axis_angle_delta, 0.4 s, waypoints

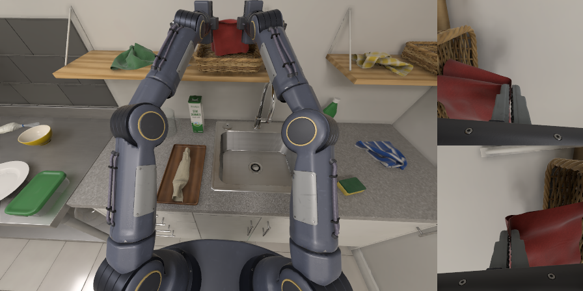R 803 -50 564, 97 21 -11, -11 0 -99, 3. L 802 66 562, 97 -20 -11, 11 0 99, 3. Base. Head 3 48. Camera 54 4 693, 67 3 -74, 5 -100 0

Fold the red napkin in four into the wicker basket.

right position: -1.5 0.0 -2.1; rotation: 0.00 1.00 0.00 9.4; gripper: 0.0
left position: -1.5 0.0 -2.1; rotation: 0.01 1.00 0.00 9.5; gripper: 0.3
base: 0.0 0.0 0.0
